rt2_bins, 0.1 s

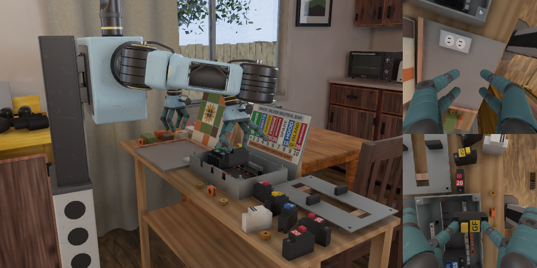R 405 -134 158, 1 -27 -96, -100 -7 1, 112, tips 19 -92 115, 19 92 115, -19 27 131, -19 -28 131. L 325 254 146, 0 0 -100, -93 -37 0, 35, tips 19 25 131, 19 -26 131, -19 -25 131, -19 25 131. Base. Camera -147 -1078 497, 39 88 -26, 91 -41 -2

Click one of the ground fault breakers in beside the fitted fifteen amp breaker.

0 136 148 126 127 128 132 0 128 128 128 128 128 128 128 128 128 128 128 128 128 128 128 128 128 128 175 128 128 128 128 128 128 128 128 128 128 128 128 128 128 128
